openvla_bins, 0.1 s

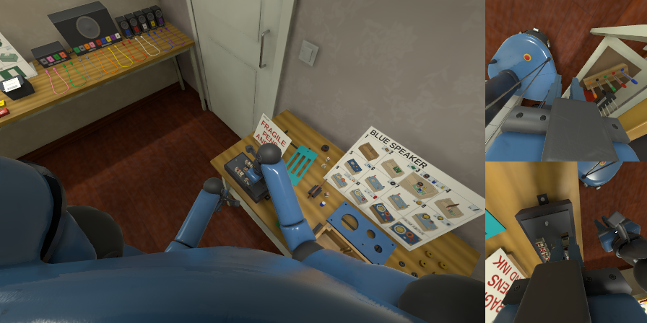R 46 84 793, -16 47 87, -75 51 -42, 13. L -108 210 909, 0 51 86, 51 -74 44, 20. Base. Camera 1586, 0 -51 -86

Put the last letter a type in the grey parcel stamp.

128 131 133 130 128 128 31 128 128 128 128 128 128 55 128 128 128
